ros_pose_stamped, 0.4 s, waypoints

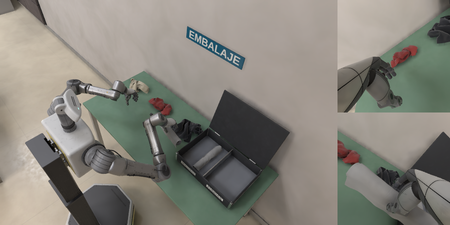R 650 -152 177, 0 0 -100, 98 -18 0, 25, tips 15 26 135, 25 68 136, 6 68 136, -11 67 133. L 619 250 184, -9 0 -100, -99 -5 9, 59, tips 12 -13 134, 25 -88 136, 6 -89 135, -12 -89 132. Base. Camera -143 -926 1603, 47 47 -75, 72 -69 2
right_pose: {position: {x: 0.6497, y: -0.1517, z: 0.1771}, orientation: {x: -0.767, y: -0.642, z: -0.001, w: 0.000}}
right_gripper: {position: 0.0254}
right_thumb: {thumb_x: 0.0145, thumb_y: 0.0264, thumb_z: 0.1346}
right_index: {index_x: 0.0251, index_y: 0.0684, index_z: 0.1362}
right_middle: {middle_x: 0.0065, middle_y: 0.0676, middle_z: 0.1357}
right_ring: {ring_x: -0.0113, ring_y: 0.0670, ring_z: 0.1325}
left_pose: {position: {x: 0.6193, y: 0.2497, z: 0.1841}, orientation: {x: 0.723, y: -0.689, z: -0.031, w: 0.031}}
left_gripper: {position: 0.0592}
left_thumb: {thumb_x: 0.0124, thumb_y: -0.0131, thumb_z: 0.1340}
left_index: {index_x: 0.0247, index_y: -0.0885, index_z: 0.1356}
left_middle: {middle_x: 0.0063, middle_y: -0.0886, middle_z: 0.1352}
left_ring: {ring_x: -0.0117, ring_y: -0.0891, ring_z: 0.1315}
base: {forward: 0.0000, left: 0.0000, turn_left: 0.000}

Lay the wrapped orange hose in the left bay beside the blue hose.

right_pose: {position: {x: 0.6496, y: -0.1519, z: 0.1774}, orientation: {x: -0.767, y: -0.642, z: -0.001, w: 0.001}}
right_gripper: {position: 0.0106}
right_thumb: {thumb_x: 0.0172, thumb_y: 0.0547, thumb_z: 0.1265}
right_index: {index_x: 0.0231, index_y: 0.0528, index_z: 0.1310}
right_middle: {middle_x: 0.0066, middle_y: 0.0600, middle_z: 0.1328}
right_ring: {ring_x: -0.0113, ring_y: 0.0611, ring_z: 0.1303}
left_pose: {position: {x: 0.6192, y: 0.2496, z: 0.1843}, orientation: {x: 0.723, y: -0.689, z: -0.031, w: 0.031}}
left_gripper: {position: 0.0594}
left_thumb: {thumb_x: 0.0127, thumb_y: -0.0129, thumb_z: 0.1340}
left_index: {index_x: 0.0246, index_y: -0.0887, index_z: 0.1356}
left_middle: {middle_x: 0.0063, middle_y: -0.0887, middle_z: 0.1351}
left_ring: {ring_x: -0.0116, ring_y: -0.0893, ring_z: 0.1315}
base: {forward: 0.0018, left: -0.0154, turn_left: 0.000}
